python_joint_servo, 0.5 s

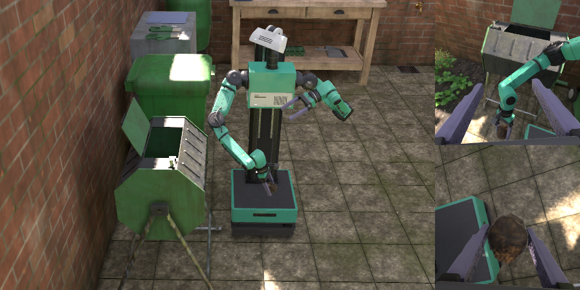R joints 44 28 -84 70 -102 50 -32, 372 7 510, -5 38 -92, 92 -34 -19, 60. L joints 15 50 4 130 -77 75 -19, 356 58 963, 27 -85 -45, -92 -36 14, 80. Torso joints 591. Camera 2417 -264 2020, -86 -1 -52, -1 100 1
right.servo_j([0.772, 0.488, -1.461, 1.222, -1.788, 0.868, -0.564])
right.gripper.move(0.060)
left.servo_j([0.271, 0.873, 0.071, 2.261, -1.351, 1.300, -0.336])
left.gripper.move(0.080)
torso.move(0.591)

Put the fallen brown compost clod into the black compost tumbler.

right.servo_j([1.038, 0.743, -1.509, 1.704, -2.028, 1.226, -0.082])
right.gripper.move(0.058)
left.servo_j([0.273, 0.874, 0.071, 2.261, -1.351, 1.301, -0.334])
